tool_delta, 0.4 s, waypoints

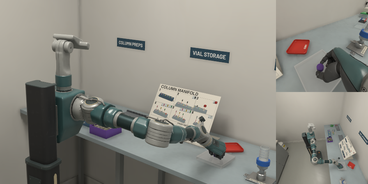R 419 759 1614, 10 83 55, 98 0 -18, 13, tips 16 27 125, 15 67 126, 6 43 74, -10 40 66, -22 39 60. Base. Camera 1633, 1 27 96, 100 -3 0

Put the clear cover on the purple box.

R499500501500500500487t500513496i502485496m500500497r500500497l501500497 B500500500
